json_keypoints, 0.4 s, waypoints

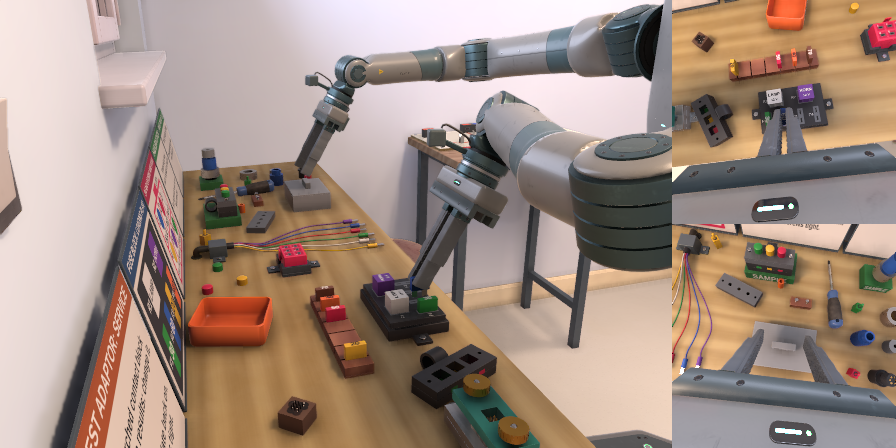R 687 -588 95, 50 6 -86, 10 -99 -1, 72. L 568 27 67, 49 6 -87, 11 -99 0, 8. Camera 794 761 435, -13 -93 -34, -99 15 -3
{"right": {"points": [626.3, -595.1, 198.1, 681.9, -542.4, 94.9, 691.4, -633.9, 94.2]}, "left": {"points": [509.5, 20.2, 171.2, 569.6, 13.0, 66.6, 566.6, 40.8, 66.7]}}

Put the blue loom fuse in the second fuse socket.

{"right": {"points": [626.5, -595.0, 198.0, 682.0, -542.2, 94.8, 691.6, -633.7, 94.2]}, "left": {"points": [510.2, 20.1, 154.8, 569.8, 17.5, 50.1, 567.4, 37.4, 50.2]}}
